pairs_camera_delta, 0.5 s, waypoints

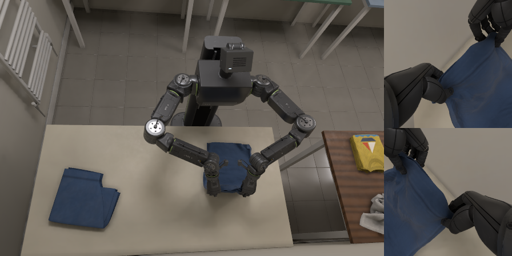R 111 308 1298, -7 39 92, 25 90 -37, 3, tips 13 32 103, 19 47 106, 5 47 106, -11 40 102, -23 41 92. L 250 310 1315, -17 39 90, 16 -89 42, 2, tips 14 -39 101, 16 -55 106, 3 -52 105, -11 -47 102, -24 -49 92. Base. Camera 1445, 12 -40 -91

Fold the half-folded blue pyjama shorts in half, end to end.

R: position x=+0 y=+1 z=+0 grip=-3 thumb thumb_x=+4 thumb_y=+28 thumb_z=-14 index index_x=-3 index_y=-21 index_z=-9 middle middle_x=-1 middle_y=-11 middle_z=-5 ring ring_x=+0 ring_y=-1 ring_z=+0 little little_x=+0 little_y=+0 little_z=+0 | L: position x=+0 y=+1 z=+0 grip=-2 thumb thumb_x=+2 thumb_y=-20 thumb_z=-12 index index_x=+0 index_y=+21 index_z=-8 middle middle_x=+1 middle_y=+9 middle_z=-3 ring ring_x=+0 ring_y=+0 ring_z=+0 little little_x=+0 little_y=+0 little_z=+0 | base forward=-40 left=+0 turn_left=+0.0
